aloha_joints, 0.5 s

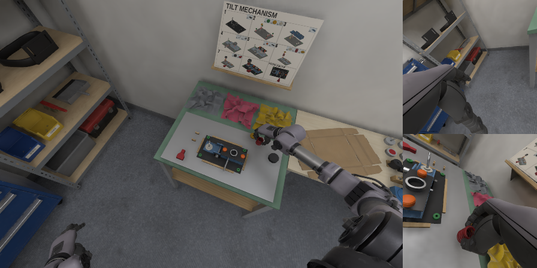R joints -16 45 87 49 -35 -4, 387 -552 838, 0 -1 -100, 100 0 0, 27, tips 15 25 124, 22 65 125, 5 68 125, -11 40 60, -27 38 55. L joints -5 14 106 11 -63 4, 455 338 888, 0 0 -100, -100 0 0, 96, tips 15 12 123, 26 -105 124, 5 -106 125, -16 -106 122, -40 -102 103. Torso joints 571. Base. Head -36 60. Camera 214 -39 1668, 41 -29 -87, -58 -81 0
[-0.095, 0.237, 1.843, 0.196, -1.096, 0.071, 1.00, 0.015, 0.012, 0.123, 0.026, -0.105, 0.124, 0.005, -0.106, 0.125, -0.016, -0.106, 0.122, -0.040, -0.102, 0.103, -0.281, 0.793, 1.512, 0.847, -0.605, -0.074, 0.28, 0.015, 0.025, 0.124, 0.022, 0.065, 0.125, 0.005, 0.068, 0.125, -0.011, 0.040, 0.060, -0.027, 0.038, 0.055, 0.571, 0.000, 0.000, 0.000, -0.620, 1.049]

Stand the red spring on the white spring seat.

[-0.094, 0.237, 1.843, 0.197, -1.096, 0.071, 1.00, 0.015, 0.012, 0.123, 0.026, -0.105, 0.124, 0.005, -0.106, 0.125, -0.016, -0.106, 0.122, -0.040, -0.102, 0.103, -0.136, 0.570, 1.693, 0.510, -0.894, 0.083, 0.12, 0.016, 0.035, 0.122, 0.021, 0.059, 0.124, 0.005, 0.063, 0.124, -0.012, 0.041, 0.056, -0.027, 0.039, 0.052, 0.571, 0.000, 0.000, 0.000, -0.618, 1.049]
